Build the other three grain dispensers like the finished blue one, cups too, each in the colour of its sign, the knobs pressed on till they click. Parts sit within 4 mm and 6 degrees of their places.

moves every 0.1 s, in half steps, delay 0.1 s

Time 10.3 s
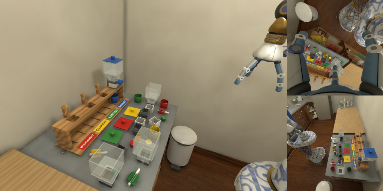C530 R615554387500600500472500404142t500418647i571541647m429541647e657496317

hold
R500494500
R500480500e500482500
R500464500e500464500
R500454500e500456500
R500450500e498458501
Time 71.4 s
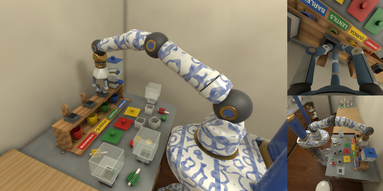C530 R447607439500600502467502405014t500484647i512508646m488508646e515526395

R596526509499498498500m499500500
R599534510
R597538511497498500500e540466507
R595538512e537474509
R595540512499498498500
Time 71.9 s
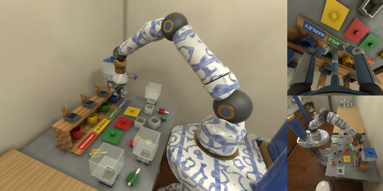C530 R473615442499600502469501405015t500484647i513508646m487508646e529511397

R595540512499498498500
R594540511
R593542512497498500500
R591540513
R583534512
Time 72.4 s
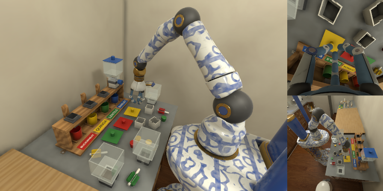C530 R500627445499600500470500404016t500484647i513508646m486508646e540507402

R567528509
R548520506
R528512504
R511504501
R503500500
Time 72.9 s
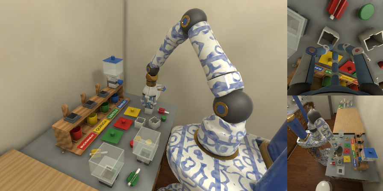C530 R516634447499600500471500404016t500484647i513508646m486508646e547507407

hold
hold
R500508500499500498500
R500520500
R498528501
R500532500t500503500i499499500m502499500
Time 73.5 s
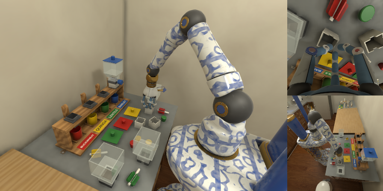C530 R516636447500600499471499404016t500484647i513508646m486508646e546508408

R500524500t500505500i497498500m504498500
R500514500t500505500
R500506500t500505500i496498500m504498500
Rt500505500i496498500m504498500
Rt500500499i496497500m499500500
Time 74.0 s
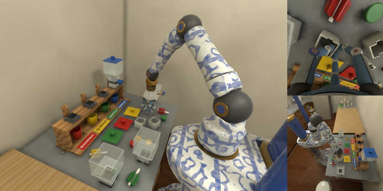C530 R516641447500600499471499404007t500489647i511507646m490506646e545512410

Rt500499499i496496500m499500500
Ri495496499
Rt500504499i497497498m503498499
R500490500t500510496i491494494m510493494
R497478500t500515492i486491489m516490489
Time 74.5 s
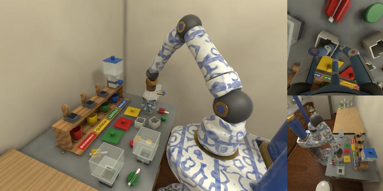C530 R516641447500600499471499404004t500488647i506504647m490506647e545512410

R486464498t500516491i484489487m517489488
R470454498i484489488
R445450497502502499500m516490489
R422448494i484489488
R411448490502504499500
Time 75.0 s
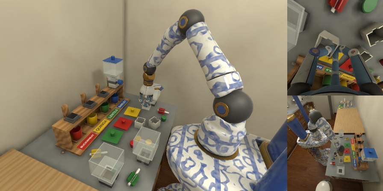C530 R509631447500600500470500405000t500491646i505504646m494505645e543507405

R410448488503504500500
R412448487504504499500
R411448486
R411448486503504500500
R412450484503504500500
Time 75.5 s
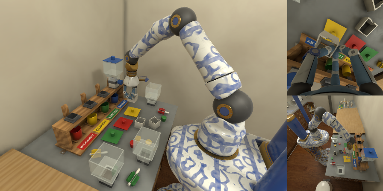C530 R485617443502600502467503406000t500491646i505504646m494505645e533507398

R411452483
R408454482
R408460485
R406468487
R413480489
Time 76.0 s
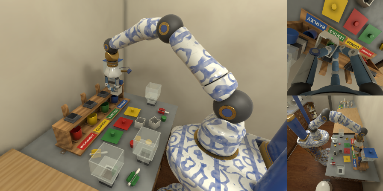C530 R459604439502600503465504406000t500491646i505504646m494505645e522514394

R427492493
R449500496
R472504499
R488504501
R496502501
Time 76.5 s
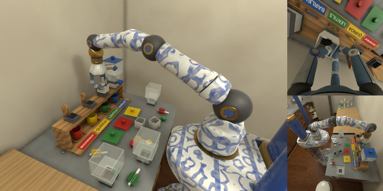C530 R442601437502600503465504406000t500491646i505504646m494505645e511531394

hold
hold
hold
R503504500504502499500
R502508499506504498500
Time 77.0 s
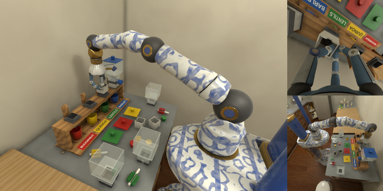C530 R442602438502600504465504406000t500491646i505504646m494505645e510532394

R502508499503504498500
R502510499502502499500
R500510500
R500510500
R500510500
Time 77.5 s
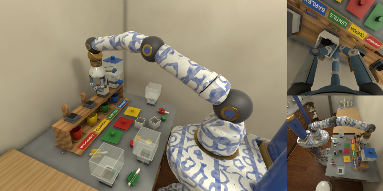C530 R442605437503600506463507407000t500491646i505504646m494505645e510531393

R500510500
R500510500
R500510500
hold
R502502499
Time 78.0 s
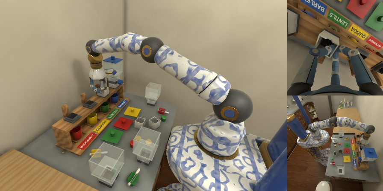C530 R442607437503600506463507407000t500491646i505504646m494505645e510532393

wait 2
Rt500512494i487491491m513492492
R500500500t500505498i495497497m505497497
Rt500499500i501500500m499500500
Rt500499500i501500500m499500500
Rt500498500i501501500m499501500
R500498500t500498499i502501499m498501499
R500490500t500496500i505502500m497502500
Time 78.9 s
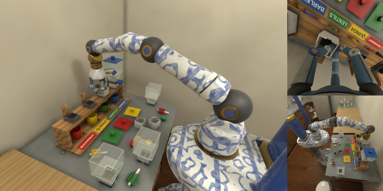C530 R442607437503600506463507407004t500488647i507505646m492506645e510532393

R500480500i506502501m496501501
R503468498t500498500i505502501m496501501
R509462493m497501501
R531476484
R550496474i501500500
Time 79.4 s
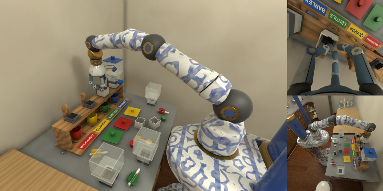C530 R443601436503600506463507407014t500484646i513508646m488508646e511528392

R569516465497498500500e544418479
R579532462496498501500
R583542464494500502500
R584548465493500501500
R580552466494498499500m499500500
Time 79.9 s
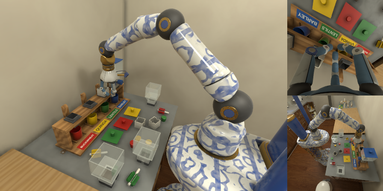C530 R461607427501600504464504407015t500484646i514508646m487508646e523508387

R578556467496498501500
R580556469496498501500
R578556470496500501500
R578554470497500500500
R575550470
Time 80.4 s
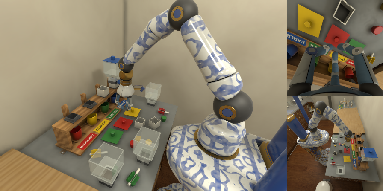C530 R483622418500600500465500406016t500484646i514508646m486508646e532501388

R568544473
R557534476
R539522482
R523512490
R509506495
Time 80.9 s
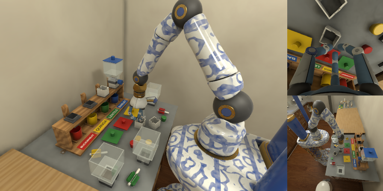C530 R500633411500600500465500406016t500484646i514508646m486508646e534499388

hold
hold
R500498500
R500500500
R500510500
R500520500
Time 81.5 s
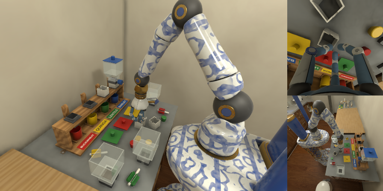C530 R501634410500600500465500406016t500484646i514508646m486508646e534500389

R500528500
R500530500t500502500i498499500m502499500
R500524500t500505500i496498500m504498500
R500516500
Rt500505500i496497500m504498500
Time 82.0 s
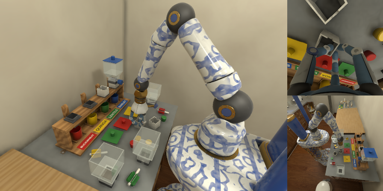C530 R501641410500600500465500406010t500488646i511507647m488507646e531504391

Rt500505500i496497500m504498500
Rt500499500i500499500m504497500
Rm504497500
Rm505496499
Rt500506498i494497497m504497497
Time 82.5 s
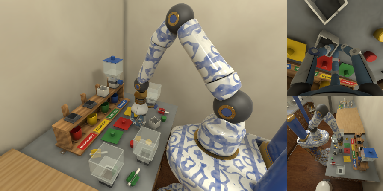C530 R501641410500600500465500406006t500488647i510505647m493505647e530505392

R500490500t500512495i487493493m510493493
R497480500t500517492i482489488m515490488
R489466499t500516491i482489487m517489487
R476456498i483489488
R452448497
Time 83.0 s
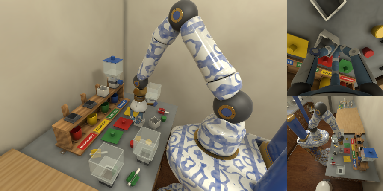C530 R500636410500600500465500406000t500491646i506504645m495504646e532502390

R431444495e492488471
R420444494e484494472
R417446494e483500478
R415446495502500499500
R415446495
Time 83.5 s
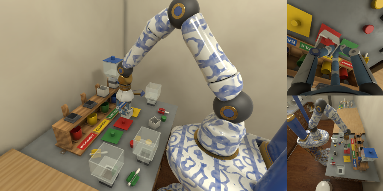C530 R479621409501600500465500406000t500491646i506504645m495504646e530499383

R415448495503500500500
R416452496504500499500
R412452497
R410456498503500500500
R410464498
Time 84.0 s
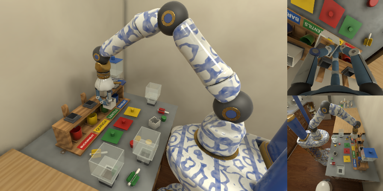C530 R455606408502600503465503406000t500491646i506504645m495504646e522504379

R410470498
R418482498
R432492500
R450498501
R470502500
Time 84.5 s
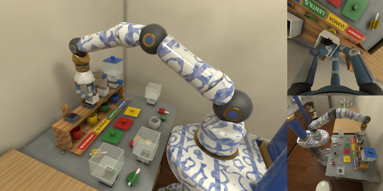C530 R434601408502600503465504406000t500491646i506504645m495504646e508520379

R487502500
hold
hold
hold
R498504501503498500500
R498508501507496499500
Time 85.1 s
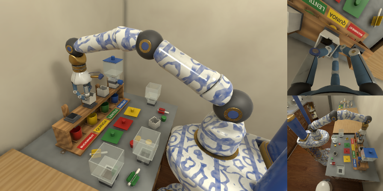C530 R431601408502600503465504406000t500491646i506504645m495504646e506525379

R500510500
R501510502502500499500
R501510502
R500512500
R500512500
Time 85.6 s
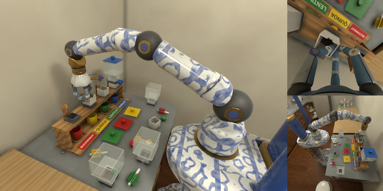C530 R431604408502600506467507406000t500491646i506504645m495504646e505526378

R500510500
R500510500
R500510500
R500506500
hold
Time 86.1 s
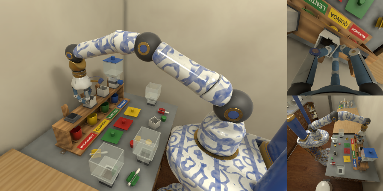C530 R431607408502600506467507406000t500491646i506504645m495504646e505527378

hold
Rt500510495i489493493m511493493
R500500500t500502499i497498499m503498499
Rt500499500i501500500m499500500
Rt500499500i501501500m499501500
Rt500499499i502501499m498501499
Rt500498499
R500490500t500495500i504502500m494503500
R500478500i505502501m494503501
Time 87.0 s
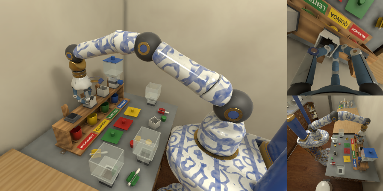C530 R431607408502600506467507406006t500488646i508506645m493506646e505527378

R506464501t500498500m495502501
R512460503
R535470506
R560488509
R580506512
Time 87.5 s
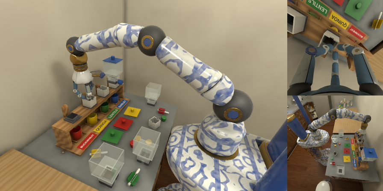C530 R435600409502600507467507406015t500484646i513508646m487508647e508520378

R591520516497498500500
R595530518497496500500i501500500
R593534516497494500500
R592536515497494500500
R592538515496494498500
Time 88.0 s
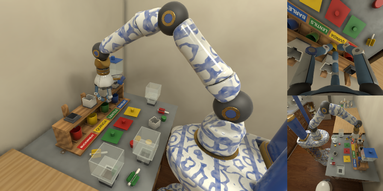C530 R459605413501600505469505405016t500484646i514508646m487508647e523503380

R593540516496494498500
R592542515496494501500
R591542516496494501500
R591542516497494500500
R591542516497494500500
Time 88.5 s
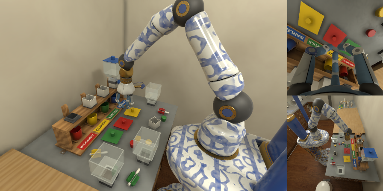C530 R485617417500600502475502403016t500484646i514508646m487508647e535497385

R591542516497496500500
R591542516
R588540516499498498500
R577534514
R563528512e515506519
